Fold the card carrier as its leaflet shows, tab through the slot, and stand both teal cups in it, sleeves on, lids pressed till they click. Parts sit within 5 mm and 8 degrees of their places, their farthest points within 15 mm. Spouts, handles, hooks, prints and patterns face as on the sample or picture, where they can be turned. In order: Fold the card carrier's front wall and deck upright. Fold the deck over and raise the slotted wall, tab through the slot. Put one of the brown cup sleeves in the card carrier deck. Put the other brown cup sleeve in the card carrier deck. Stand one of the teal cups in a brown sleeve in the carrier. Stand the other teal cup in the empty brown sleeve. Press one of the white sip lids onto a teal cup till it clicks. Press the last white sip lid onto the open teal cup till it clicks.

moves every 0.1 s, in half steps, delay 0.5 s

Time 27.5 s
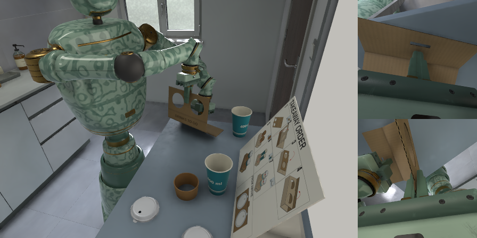C532 R503614460490599489435485425001e459558414 L519658478484597481575499434000e516600560

R487572482488500510500
R490560485
R491542489
R493522492508500493500
R495500494518500484500
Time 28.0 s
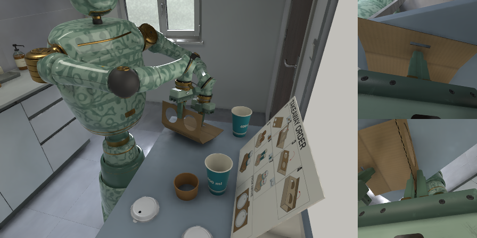C532 R496629451487598486436481426001e455567405 L519658478484597481575499434000e516600560

R493486492526500478500e460522426 L497512500
R493482492529500475500 L498506501
R495482494527502477500 L500490503502500499500
R497482497523502480540 L505474506505500496500
R497486497515500487540 L514462517511500491500
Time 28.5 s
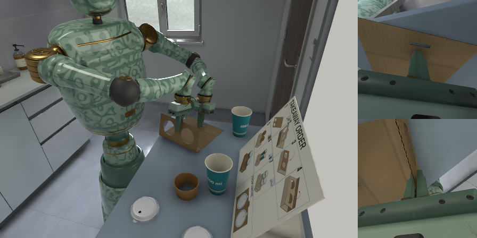C532 R493641447484597482436476427001e454574404 L519658478484597481575499434000e516600560

R496490498508500493540 L523464527518500484500
R497486500505500496540 L530472535521500482500
R499476498503500497540 L533480538521500482500
R497452497503500497540 L530488535518500487500
R495432494505500496500 L525494529509500492500
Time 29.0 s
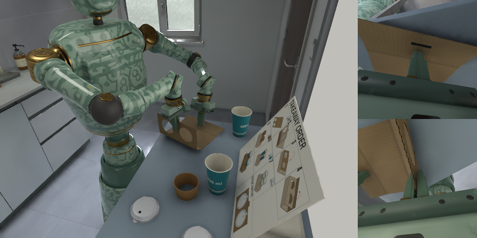C532 R491637445504600505435506425016e443579387 L519655479485597483575500434000e517599560

R488426486508500493500 L515500521505500496500
R479436479511502491500e463478458 L510502515502500499500
R463466460516500488500e432514442
R450496442521500485500e399540431
R444518435521500482500e376558435
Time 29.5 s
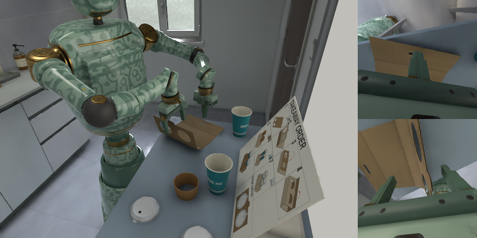C532 R490631444508599510435512425099e440577383 L527649487499600499575500434000e521593560

R445522439518500484500
R458518457514500488500
R476512476508500493500
R491506489
hold
